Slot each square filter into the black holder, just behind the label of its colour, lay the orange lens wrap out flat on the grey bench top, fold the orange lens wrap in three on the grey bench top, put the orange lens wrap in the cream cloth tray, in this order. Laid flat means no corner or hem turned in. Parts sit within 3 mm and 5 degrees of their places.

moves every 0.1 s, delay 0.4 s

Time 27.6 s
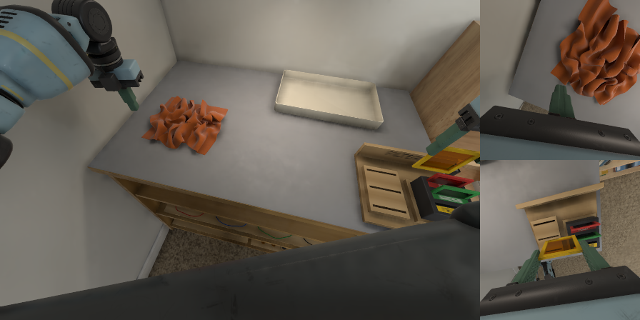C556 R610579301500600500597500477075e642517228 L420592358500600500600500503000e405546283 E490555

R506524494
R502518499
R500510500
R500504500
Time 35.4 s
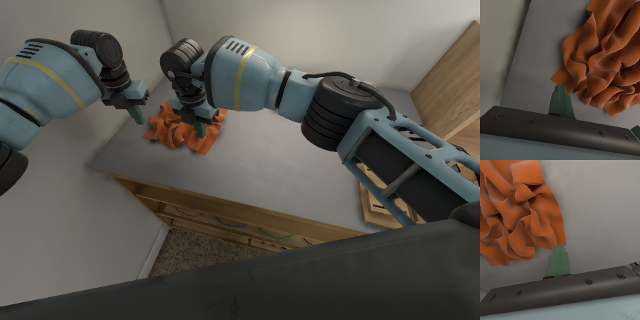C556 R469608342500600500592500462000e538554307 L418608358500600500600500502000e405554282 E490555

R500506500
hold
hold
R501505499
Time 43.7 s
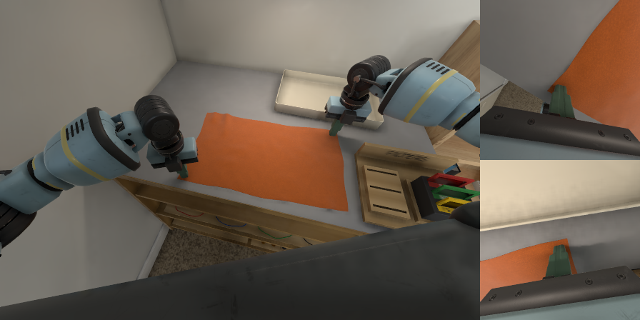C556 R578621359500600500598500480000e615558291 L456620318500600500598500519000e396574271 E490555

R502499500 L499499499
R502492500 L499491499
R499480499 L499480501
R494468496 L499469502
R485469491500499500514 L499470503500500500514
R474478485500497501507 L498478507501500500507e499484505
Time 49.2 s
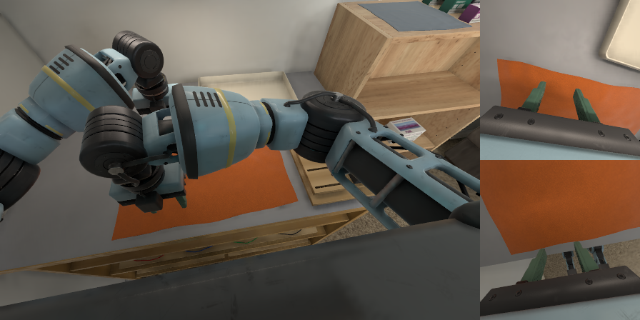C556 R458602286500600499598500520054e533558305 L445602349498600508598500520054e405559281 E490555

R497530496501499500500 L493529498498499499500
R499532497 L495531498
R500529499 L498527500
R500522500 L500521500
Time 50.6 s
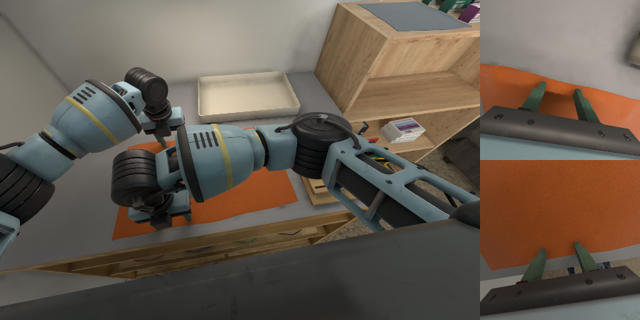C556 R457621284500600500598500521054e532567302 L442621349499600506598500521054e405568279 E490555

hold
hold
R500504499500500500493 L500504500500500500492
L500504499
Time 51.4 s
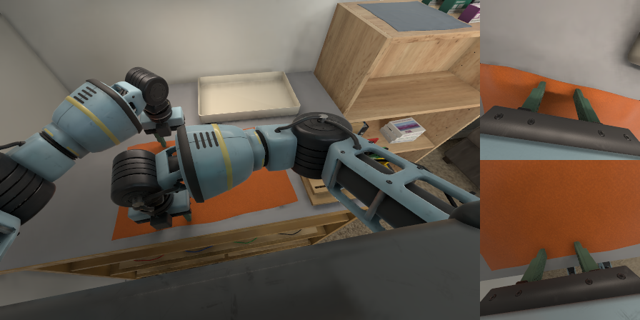C556 R457621284500600501598500521047e532567302 L442621349498600505598500521047e405568279 E490555

R501504500500500500490 L500504500500500500492
hold
R501504501500500499490 L499504500500500500490
R501503500
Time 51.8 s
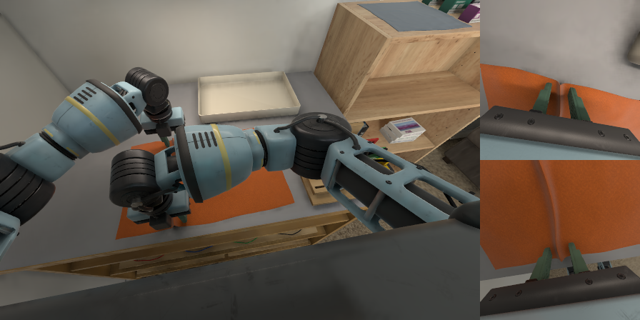C556 R457621284500600500598500521029e532567302 L442621349498600505598500521030e405568279 E490555

R500504500500500500493 L499504499500500500494
R500504501500500500493 L499504500500500500494
R501503501500501500495
hold
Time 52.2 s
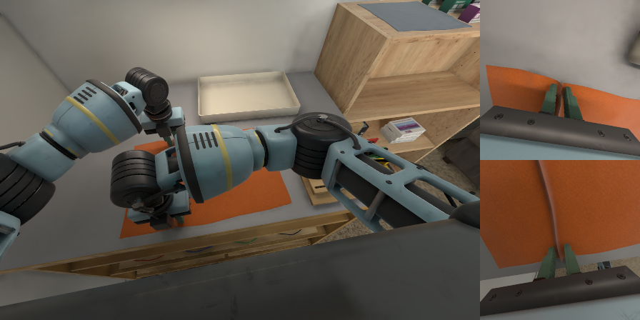C556 R457621284500600500598500521014e532567302 L442621349499600505598500520012e405568279 E490555

R501504500 L499504499
hold
hold
R501502500 L499503500
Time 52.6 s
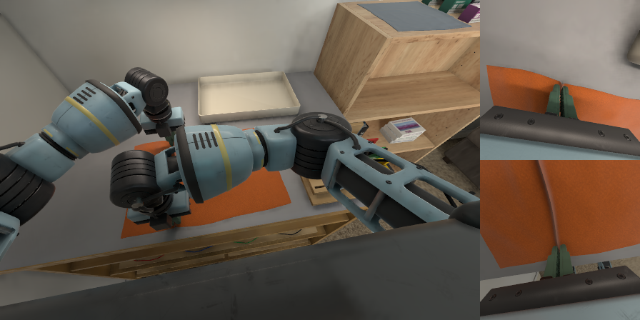C556 R457621284500600500598500521002e532567302 L442621349499600506598500520004e405568279 E490555

R501500500 L500500500
R503493501 L502494500
R506484502 L505485501500499500495
R512473503 L512473503
R518466503499500500500 L520467504502500500500
R525465505499500502500 L527467506504500499500
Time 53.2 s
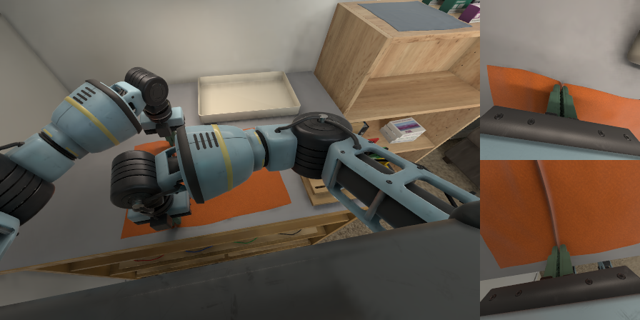C556 R457621284500600500598500521002e532567302 L442620348499600505598500520003e405568279 E490555

R531468507499500503500 L532470507505500498500
R537474508499500503500 L537474509506500498500
R540480509499500503500 L540480509507499498500e521490509
R543486509499500503500 L543487510508499498500e523492508
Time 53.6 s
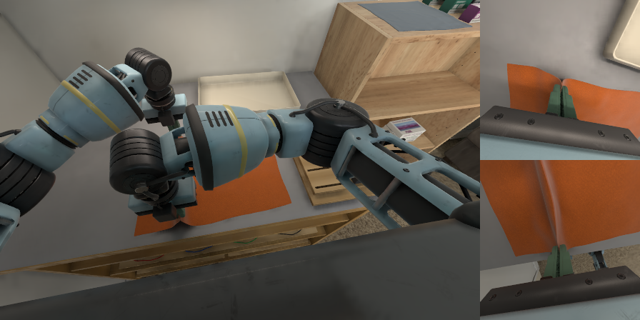C556 R464608285499600500598501521002e537562305 L449609350499600508598500521002e407564281 E490555

R544491510498499503500 L545492510508499497500
R545498510498499503500 L546499510507499497500
R545504509499500503500 L545504510507499498500
R544510509499500503500 L544511509508500498500
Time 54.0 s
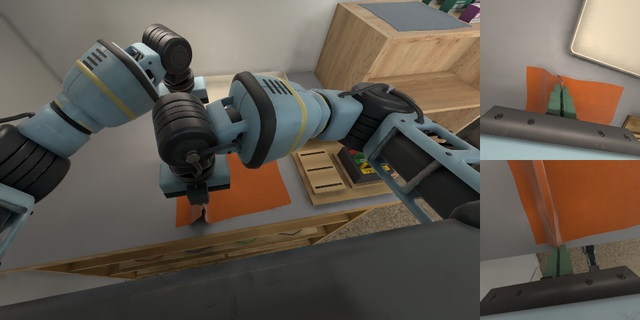C556 R480598289494600499598506521002e553558310 L465598353502599517597495522002e415559285 E490555

R542515509499500503500 L542516509508500497500
R539520508499500503500 L538521508507499497500
R534522507499500503500 L533522507507499498500e523508498
R525519505 L524518505506500498500
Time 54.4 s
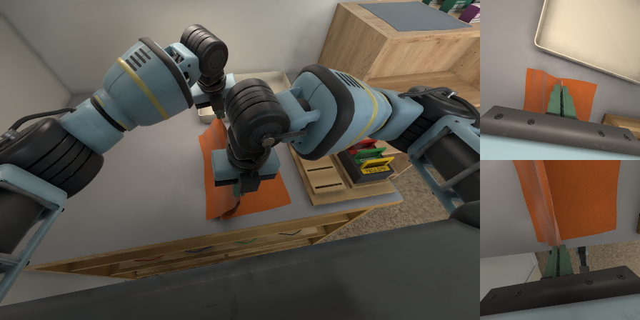C556 R502599293488599497597512521002e583560307 L487599358505596529597489522002e431559288 E490555

R516513503500500501500 L515512503504500498500
R507506502 L507507502
R502502501
hold
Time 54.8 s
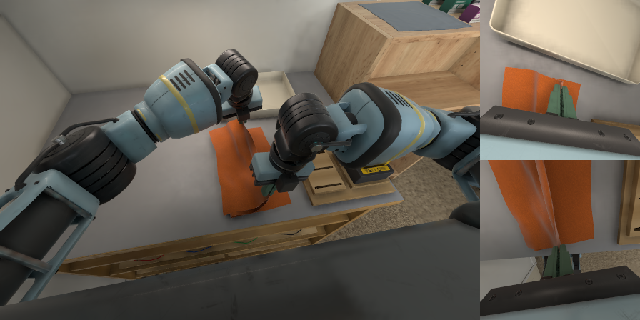C556 R516607296484599496596516521002e601564299 L501608361508592538596484521002e441563287 E490555

hold
hold
hold
R504503500 L504502500
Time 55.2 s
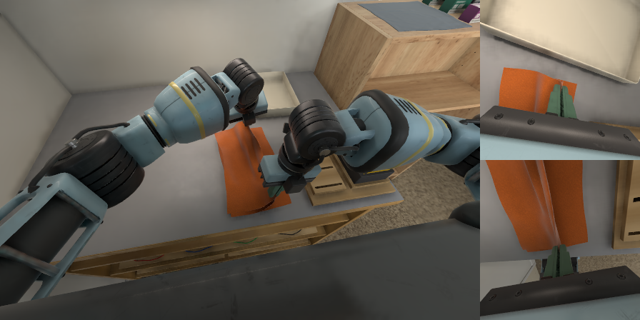C556 R518609297484599496596516521002e603564297 L503610362508592539596482521002e443564287 E490555

R509507500 L508505500
R515511500 L514509500
R518513500 L517511500
R516514500 L515512501
R511514501 L510513501
R506513501 L506511501
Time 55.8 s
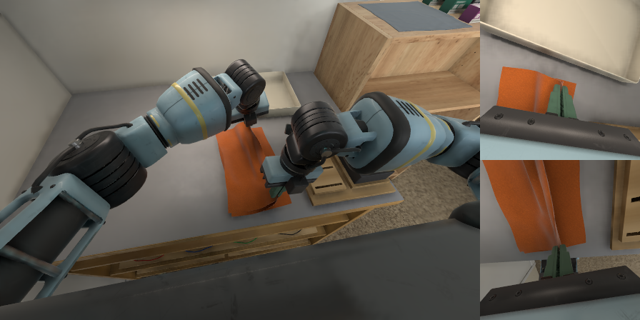C556 R521611297484599496596516521002e607565295 L505611362508592539596482521002e447564286 E490555

R503510500500500500528 L503508500500500500528
L501505500
hold
R500500500
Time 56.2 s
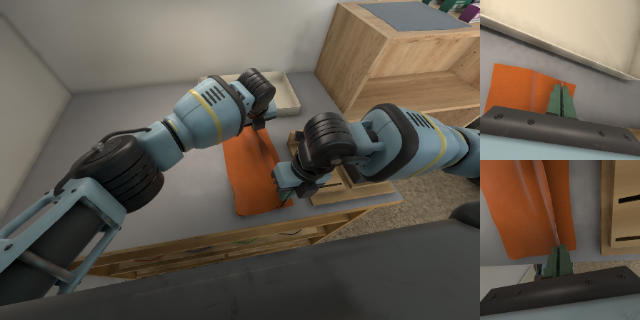C556 R526616297484599496596516521002e612566291 L510616362508592539596482521002e452565285 E490555

R501500500
R505499501500500499500 L504498501501500496500
R509498502501500498500 L510496502502500492500
R514496503501501496500 L514493503503500489500
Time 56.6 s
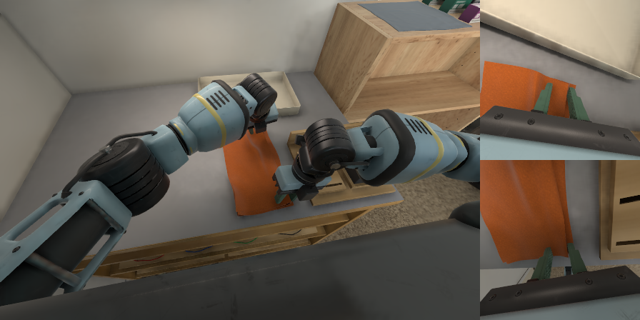C556 R527619297484599496596516521030e612567290 L511618362508592539596482521030e454566285 E490555

R517492503501501495500 L517488504503500487500
R511478503501500496500 L511478503502500489500
R504466502 L504469501501500494500e488490504
R499466500500500499500 L499469500501500497500e489487506
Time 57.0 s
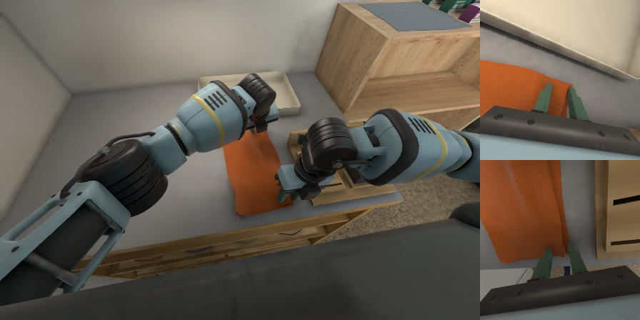C556 R529618298485599497597515521030e614566289 L513617362513591540595477521030e453567285 E490555

R498473499 L498476499
R498485499 L498488500
hold
L501500500
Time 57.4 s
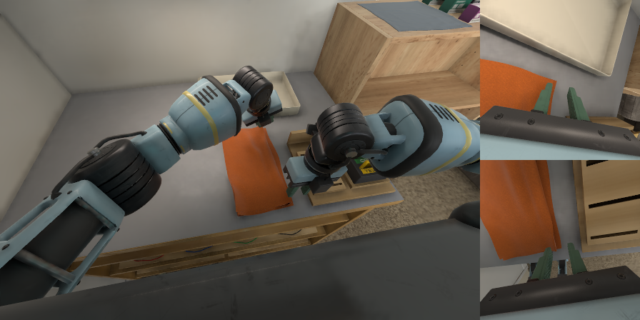C556 R534609299490600498597510521030e615561289 L518608363526586543591463520030e449566286 E490555

hold
hold
hold
R494500500500511499500 L495501499499500501500
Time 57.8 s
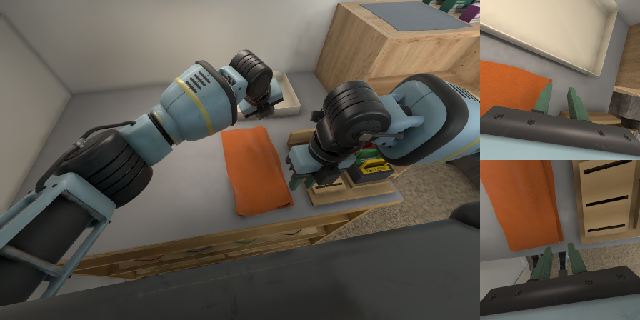C556 R533602299491600498597509521030e614558291 L517602363527586543590461520030e447563287 E490555

R488500499500523498505 L491501498497501502505
R481500498500535497500e478502516 L486502497496501503500
R477500497499544497503 L483502496496501504503
R475500497499547497500 L482502495495502504500
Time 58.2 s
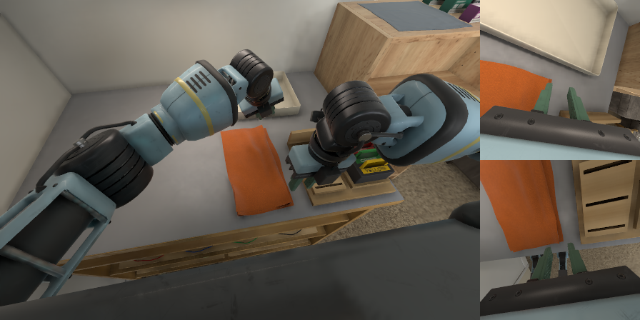C556 R532602299491600499599509515030e613558292 L517602363527586543590462520030e446563287 E490555

R475500497500548497504 L482501495495502504504
R475500496500549496500 L482501495495501504500
R475500496500550496500 L481502496495501504500
R475501496500550497500e466503511 L481502496494502504500
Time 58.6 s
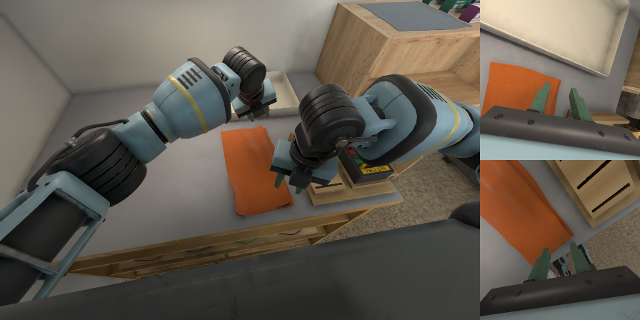C556 R523602298496600502590504456038e601560299 L510603361523590537593468520038e443563287 E490555

R477501496500550498500e472487511 L481502495494502504500
R479502497501551499500e478477511 L481502495495501504500
R481502498502552500500e482475509 L480502495495501505500
R482503498503553501500e483486506 L480502494494502505500
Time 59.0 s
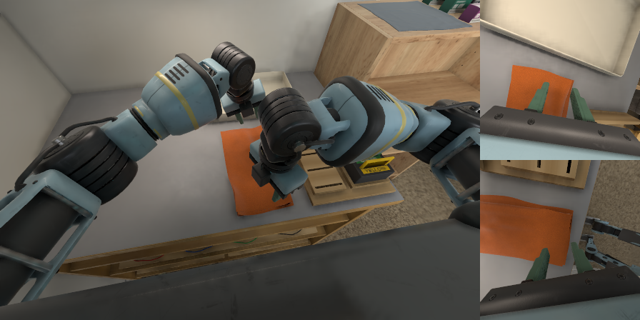C556 R512602296503600502537501407042e585563305 L502603359518594529595475520042e440562287 E490555

R483503498503553501500e483499503 L480502494494502504500
R483504498502553501500e482506502 L480502495494501504500
R483503498502553501500 L480501495494501505500
R485503498502548500500 L482502495495502505500
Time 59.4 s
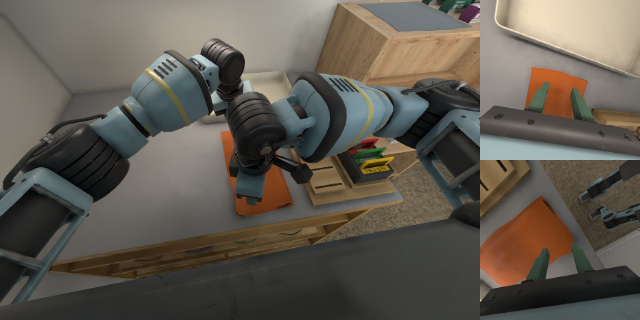C556 R505603295505600501471503404042e578556309 L495604358513597522596482520042e438561288 E490555

R488502498502537500500 L486500497496501503500
R492502499502524500500 L490501498497501502500
R496501500501512500500
R499500500
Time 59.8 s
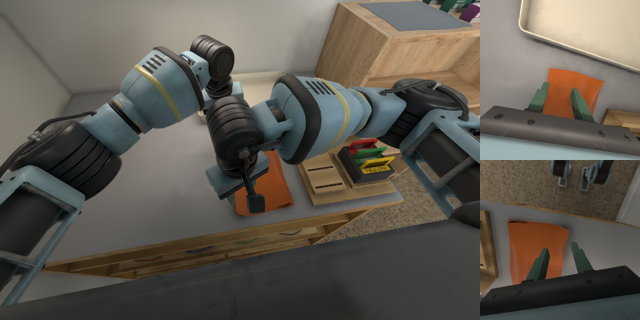C556 R497604294505600500412505453042e571556310 L486605355507599513598490519042e435560288 E490555

hold
hold
hold
R502505500 L501504498498500500500
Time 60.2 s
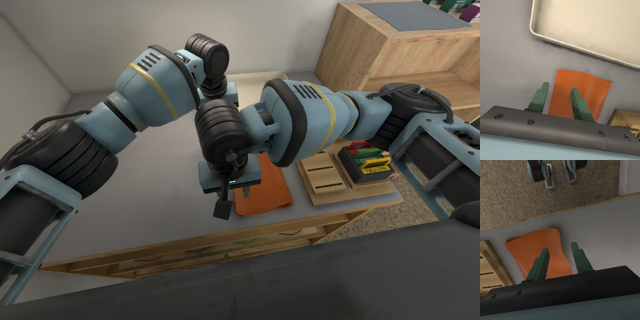C556 R495605294506600501402506482042e566558310 L483605354505599510598493518042e434559288 E490555

R504510500500499500500 L502510496496500500500
R506518500 L502518496494500499500
R506525500 L502524496494500499500
R504528500 L502527497496500500500
R502527500 L500526499
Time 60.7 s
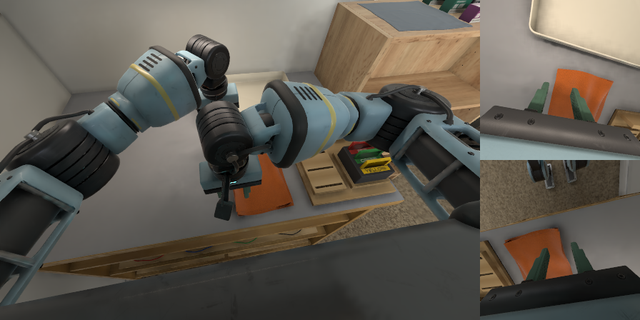C556 R495607294505600501402506482042e568559310 L483607353505600507598494518042e435560288 E490555

R500520500 L500520500
R500514500 L500513500
R500507500 L500506500
hold
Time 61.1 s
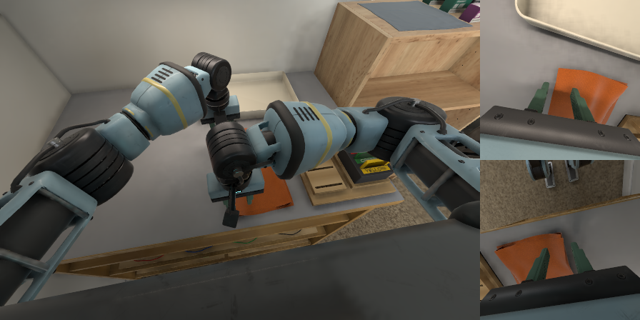C556 R497618294506600501402506481042e570565308 L484618352506600501598494518042e439564287 E490555

hold
R501504501500500500493 L500503500500500500494
R502503501 L502503500
R504503501500500500486 L504503501499500499489
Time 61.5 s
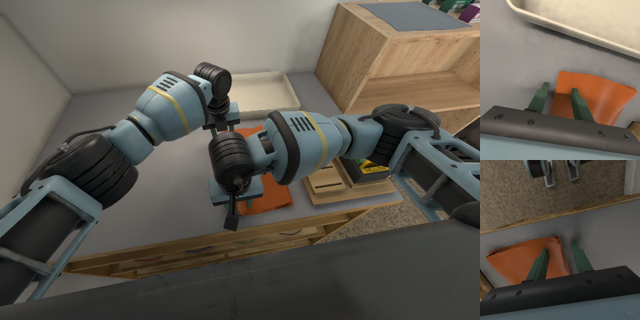C556 R497621294506600501402506481043e570567308 L484620353506600501598494518042e440565287 E490555

R505503501500500499500 L505503501
R505503501501500498492 L503504501500500499492
R505502502501500498500 L504504501501500498500
R505503501500500498490 L505504501500500497490
R506502502500500498500 L505504501
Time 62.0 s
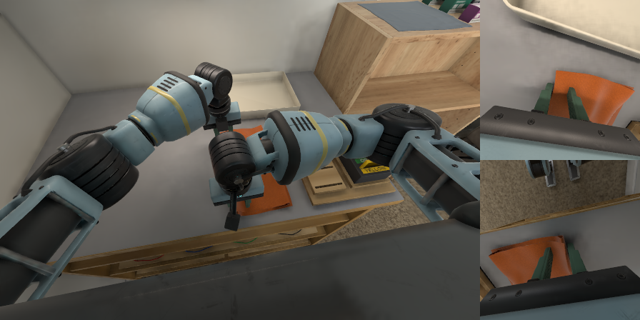C556 R498621294506600501402506481028e570566308 L485620353507600501598493518028e441565287 E490555

R506502502500500498494 L505505500500500499494
R506503501500500499494 L505505500500500499494
R505502501 L504505500499500500495
R504503501 L504504500499500500500
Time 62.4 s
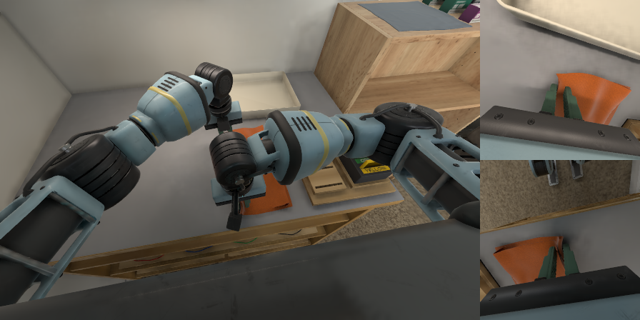C556 R500621294509600502402510481012e571566308 L487620353510599502598490518013e441565287 E490555

R503503501
L501505500
hold
hold
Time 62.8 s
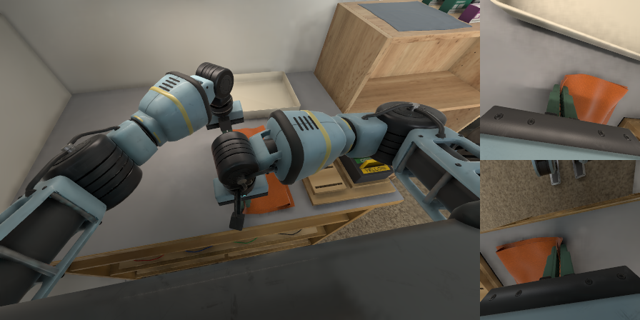C556 R501621295510599502402511481004e572566308 L488620353511599502598489518003e443565287 E490555

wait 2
R502501501 L500503500
R502500501 L500502500
R501499500 L501500500
R501496500 L501497500
R503488500501500498500 L502489501500499498500
R505481501501499496500 L504481501501498497500
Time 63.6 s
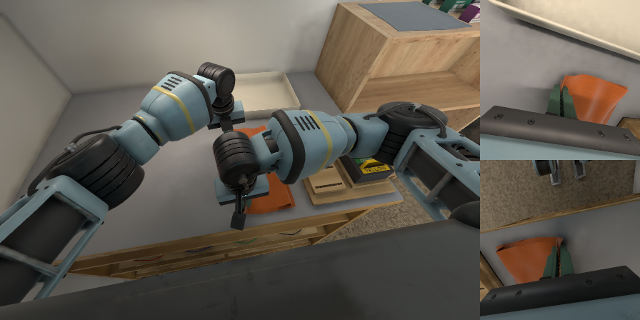C556 R502620295510599502402511481004e572565308 L489620353511599502598489518003e442565287 E490555

R505477501501498495500e495476506 L505477501501498496500
R504478501500499496500e495471506 L505479501500498496500
R503487501500500497500e497481504 L503488501500499497500
L502497500
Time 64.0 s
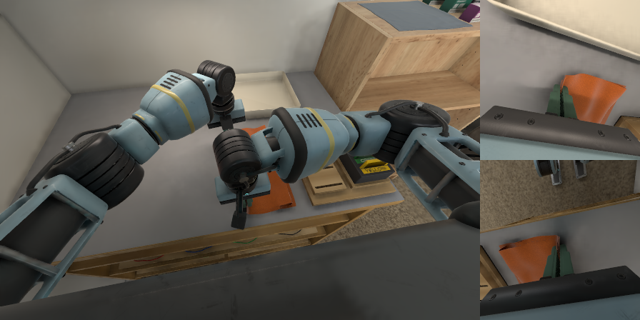C556 R503617295512599503403513481003e571563308 L489617353512599502597487519003e441564287 E490555

R500500500
L500499500
R500500500
hold
